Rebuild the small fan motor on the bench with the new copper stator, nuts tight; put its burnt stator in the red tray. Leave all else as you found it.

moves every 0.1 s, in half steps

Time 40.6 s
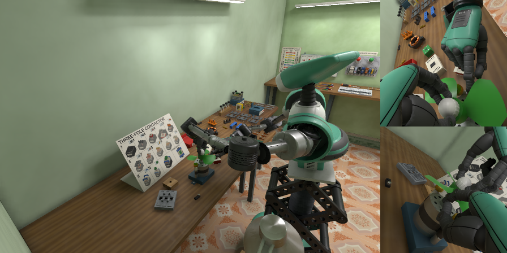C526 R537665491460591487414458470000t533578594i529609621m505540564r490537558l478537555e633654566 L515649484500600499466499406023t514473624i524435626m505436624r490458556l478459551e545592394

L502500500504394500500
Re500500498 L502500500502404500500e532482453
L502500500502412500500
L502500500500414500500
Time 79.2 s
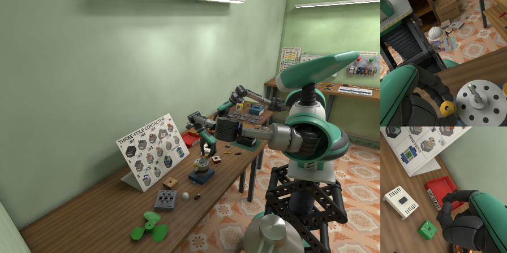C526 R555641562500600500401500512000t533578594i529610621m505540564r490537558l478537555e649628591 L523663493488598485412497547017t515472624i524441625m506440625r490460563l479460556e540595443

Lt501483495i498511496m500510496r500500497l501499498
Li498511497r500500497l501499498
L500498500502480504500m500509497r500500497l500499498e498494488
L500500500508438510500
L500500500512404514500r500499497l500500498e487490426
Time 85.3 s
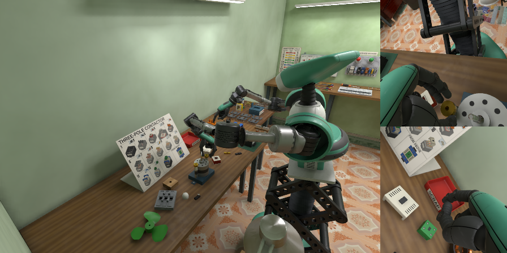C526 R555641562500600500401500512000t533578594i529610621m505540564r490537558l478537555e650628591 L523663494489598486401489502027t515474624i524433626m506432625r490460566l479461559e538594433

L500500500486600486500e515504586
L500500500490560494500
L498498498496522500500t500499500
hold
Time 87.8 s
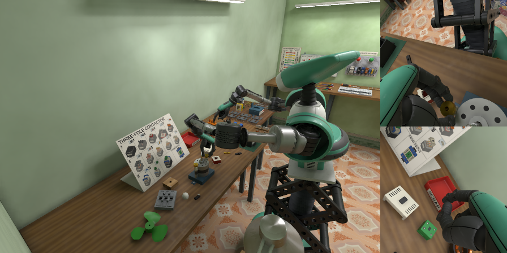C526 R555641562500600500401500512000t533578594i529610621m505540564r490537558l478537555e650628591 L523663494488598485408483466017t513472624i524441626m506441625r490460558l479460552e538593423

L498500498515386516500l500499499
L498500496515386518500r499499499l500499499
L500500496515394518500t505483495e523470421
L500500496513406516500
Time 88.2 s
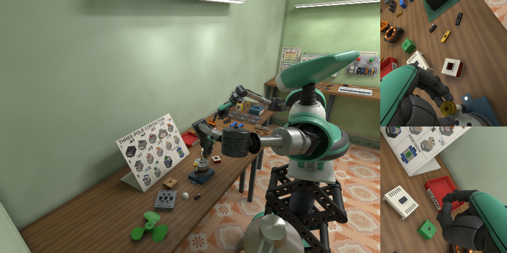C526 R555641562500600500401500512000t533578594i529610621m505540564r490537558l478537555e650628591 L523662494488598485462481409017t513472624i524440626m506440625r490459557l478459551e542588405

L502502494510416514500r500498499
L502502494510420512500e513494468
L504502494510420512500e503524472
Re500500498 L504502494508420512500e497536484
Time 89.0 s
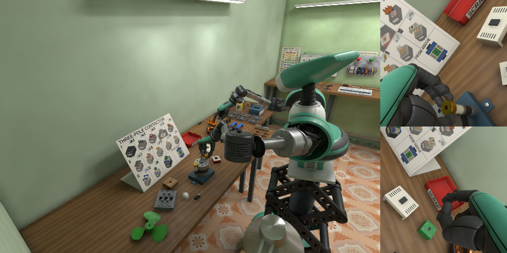C526 R555641562500600500401500512000t533578594i529610621m505540564r490537558l478537555e649628591 L522662494489598486575499434016t514470624i525439626m506440625r490457556l478459551e542590402

L504504498513388518500e475508599
L504504500513388518500i497514495m500509496
L504502500511386518500e486522611
L504502500511386518500e498502618
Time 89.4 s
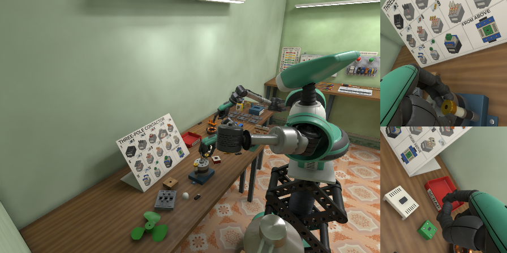C526 R555641561500600500401500512000t533578594i529610621m505540564r490537558l478537555e649628591 L522662494489598487599511498016t514470624i525439626m506440625r490457556l478459551e538593422

L504504500511386518500e510474616
L504502500511388518500e522456613
L504502500511386518500e530454601
L502500502513388518500e529470585
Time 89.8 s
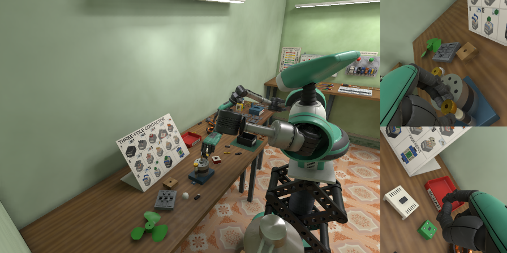C526 R555641562500600500401500512000t533578594i529610621m505540564r490537558l478537555e650628591 L523662493488598486560518578015t515470624i525439626m506441625r490457556l478459551e541586443

L500500502508418512500
L500500502504462506500
L500500500
hold
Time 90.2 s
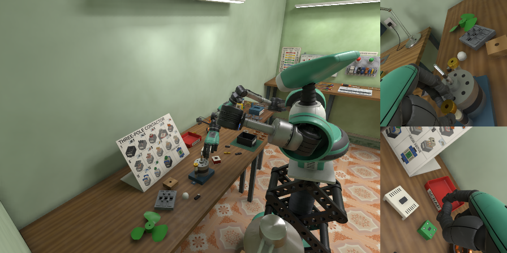C526 R555641561500600500401500512000t533578594i529610621m505540564r490537558l478537555e650628591 L523662493488598486527517595015t515470624i525439626m506441625r490457556l478459551e543585449

Lt503487496i497513495m500506497
L500500500498502500500t501494499i498506498m500503499
L500498500498508498500t500501500i500499500m500499500
L500498500494534494500
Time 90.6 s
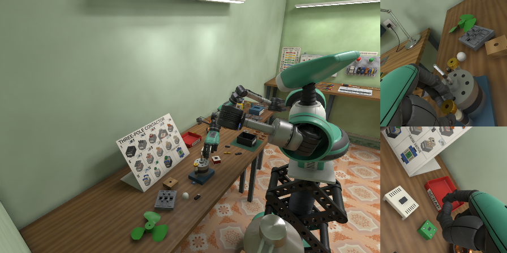C526 R555641562500600500401500512000t533578594i529610621m505540564r490537558l478537555e650628591 L523662494488598486529517594017t515471624i525438626m506440625r490457556l478459551e543585449

L500500500492568490500t500502500i500499500m500498500e501470482
L500500500490594488500t500502500i500499500m500498500
L500498500488606486500t500504500i500497500m500496500
L500500500485610484500t500503500e500458438
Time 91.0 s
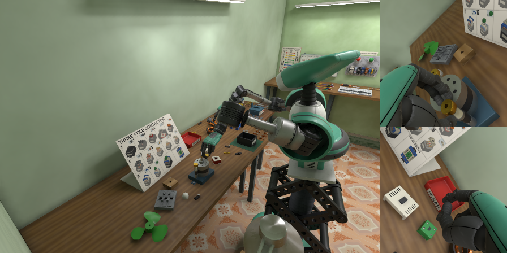C526 R555641562500600500401500512000t533578594i529610621m505540564r490537558l478537555e650628591 L523662494488598486578518559023t515474624i525436627m506437625r490457556l478459551e543578442

L500500500485612484500t500501500
L500500500485612482500t500499500i499496499m500497500r500502504l500500503e492490396
L500498498485612482500t500498500i499498499r500501503l500501503e488524372
L500498498487612482500e495538368
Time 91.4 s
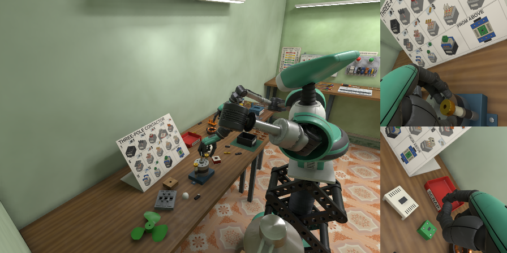C526 R555641562500600500401500512000t533578594i529610621m505540564r490537558l478537555e650628591 L523662494489598485598509482027t515474624i524432626m506433625r490458559l478459553e542576422

L500500498487612482500r500503504l501502503e508534378
Re500498502 L498498498489606484500l501502503
L498498498490598486500i500501500r500502504l500500502
L498496500490590486500l500500502
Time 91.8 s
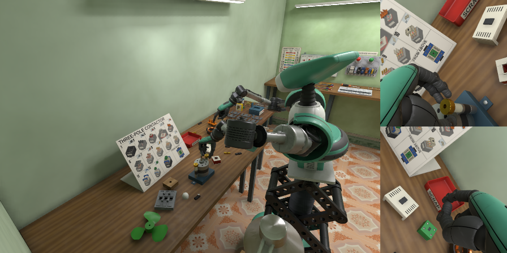C526 R555640562500600500401500512000t533578594i529610621m505540564r490537558l478537555e650628591 L523662494488598485558495419026t515474624i524432626m506433625r490461563l478461556e544579402

L500502500490582486500r500500502
L496498500492576486500r500499502l501500502
L496500500492576488500
L498498500492578488500r500499501l500500502
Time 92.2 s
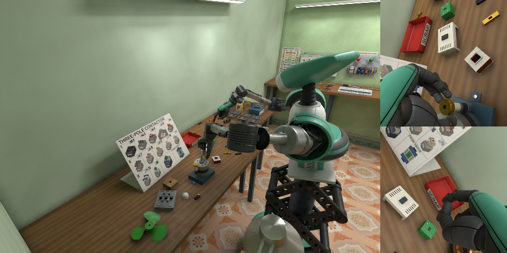C526 R555641562500600500401500512000t533578594i529610621m505540564r490537558l478537555e650628591 L523662494488598484505485401026t515474624i524433626m506433625r490460565l479461559e545581400

L500498500492582486500l500500501
L502498502489590484500r500500501
L502500502487602484500
L502500502487612484500e477526587
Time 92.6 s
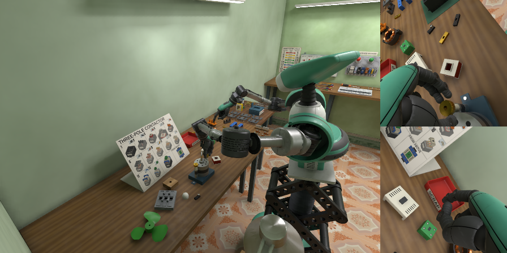C526 R555641561500600500401500512000t533578594i529610621m505540564r490537558l478537555e650628591 L523662493488598484444480420026t515474624i524433626m506433625r490460566l479461559e540590408

L500500502487614482500
L500500502487614482500e490516610
L502500500485614484500
L500500500486614486500e506510608
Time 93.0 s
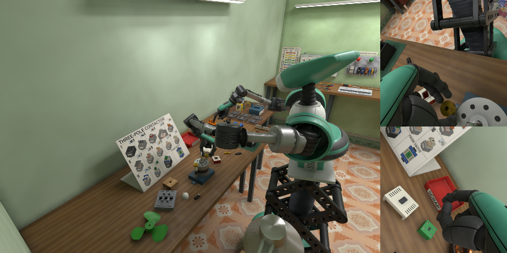C526 R555641562500600500401500512000t533578594i529610621m505540564r490537558l478537555e650628591 L523662494489598486402487488026t515474624i524433626m506433625r490460566l479461559e538594429

L500500500484614487500
L500500500486590488500t499500501
L500500500492546494500
hold
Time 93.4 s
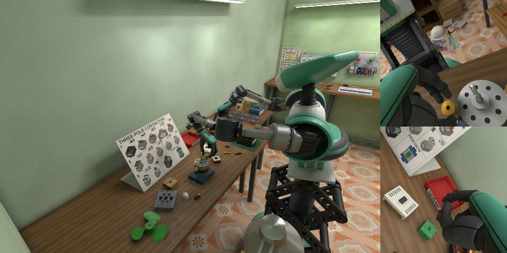C526 R555641562500600500401500512000t533578594i529610621m505540564r490537558l478537555e650628591 L523662494489598486412497547027t515474625i524433626m506433625r490460566l479461559e540596443

Lt500499500
hold
L500498500500500502500
Lt500495500i500504500m500502501
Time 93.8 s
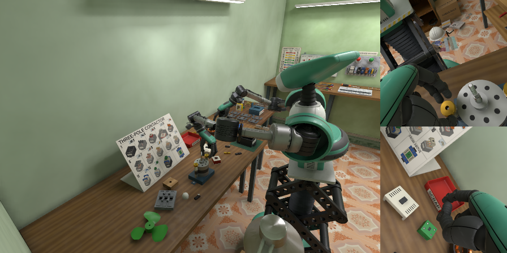C526 R555641562500600500401500512000t533578594i529610621m505540564r490537558l478537555e650628591 L523662494489598485412497547026t515474625i524433626m506433625r490460566l479461559e540596443

Lt500493500i500506500m500504501
Lt500498500i500506500m500505500
Lt500499499i500506499m500506499
Li499501499m500506499
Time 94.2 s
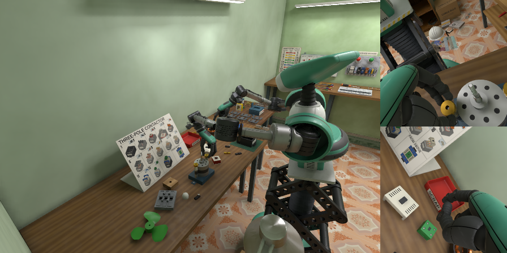C526 R555641562500600500401500512000t533578594i529610621m505540564r490537558l478537555e650628591 L523662494488598485412496547020t515472625i525438626m506438625r490460566l479461559e540595443

Lm500505500
Lt501494499i499503500m500501500
Lt501488497i499507498m500502498r500499498l500500498
Lt501485496i499508498m500504497r500500497l501500497
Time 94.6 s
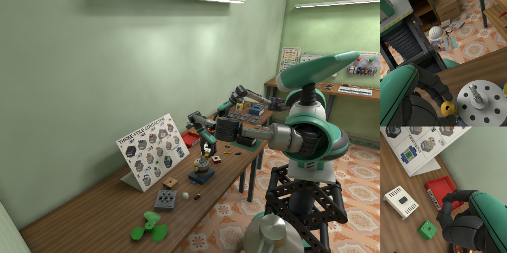C526 R555641562500600500401500512000t533578594i529610621m505540564r490537558l478537555e650628591 L523662494488598485412496547018t515472625i524438626m506439625r490460566l478461559e540595443

Lr500500497
L500500500500494502500r500500497l501499497e502490498
L500500500506456506500i499508498r500500497e495492470
L500498498510414512500r500500497l500500498
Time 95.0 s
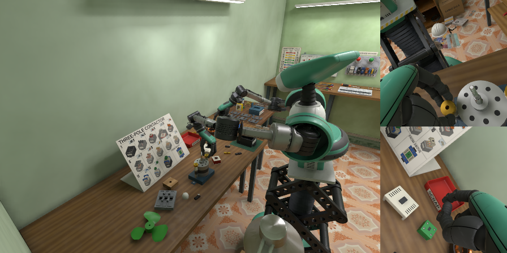C526 R555641562500600500401500512000t533578594i529610621m505540564r490537558l478537555e650628591 L523662494488598485407494536017t514471624i524439626m506440625r490460562l479460555e540594441

L500500498515392516500t502487497r500500497l500500498e487494406
L500500498515388518500t504486496m499505498l500500498
L500498498515388516500t505484496m499506498r500499497l500499498e500486392
L500498498515388516500t506482495i498508497l500499498
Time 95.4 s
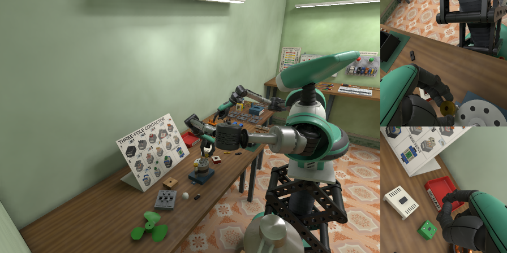C526 R555641562500600500401500512000t533578594i529610621m505540564r490537558l478537555e650628591 L523662494488598485410483460016t512471624i525440626m506440624r490460559l479460553e538593422

L500500498515388518500t506481495i498509497m500507498e518474395
L500500496515388518500t507481494r499499499l500499499
L500498496515398516500e524464429
L500500496512410514500
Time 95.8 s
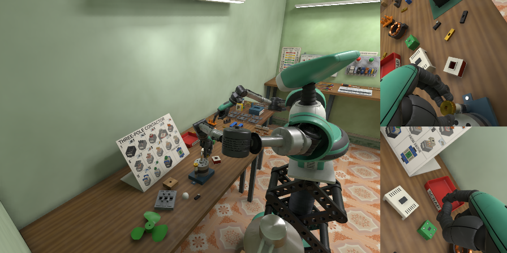C526 R555641562500600500401500512000t533578594i529610621m505540564r490537558l478537555e650628591 L523662494489598485467482407016t513470624i525439625m506440625r490459557l478458551e542587404

L502502496510418514500m500507497r500499499e517478465
L504502496508420514500e509506470
Re500502500 L504502498508420514500e503528478
Re500504500 L504502498508416514500e496532494
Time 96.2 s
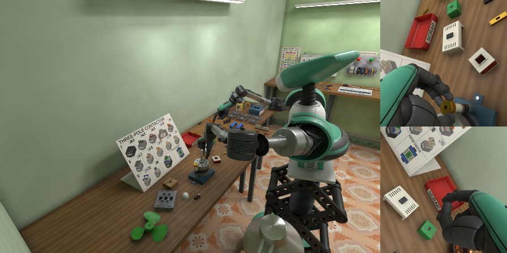C526 R555641562500600500401500512000t533578594i529610621m505540564r490537558l478537555e650628591 L523662494489598486525489404016t514469624i525439626m506439625r490458556l478458551e544587397

L504500498508412514500
L502502498511406516500t505484495i497511496m500509495r500499499
L502502500511398518500
L502502500511390518500e473506589
